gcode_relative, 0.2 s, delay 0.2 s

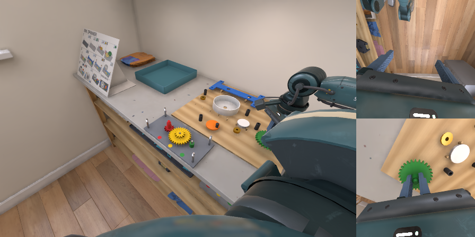R 181 -502 74, 0 0 -100, 88 -48 0, 17. L 289 269 150, 0 0 -100, 0 100 0, 110. Base. Head -36 42. Camera 97 -49 458, 60 -44 -67, -59 -81 0

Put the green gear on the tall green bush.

T1 G91 G1 X30.1 Y38.5 Z3.1 A0.0 B0.2 C0.8 S0.1
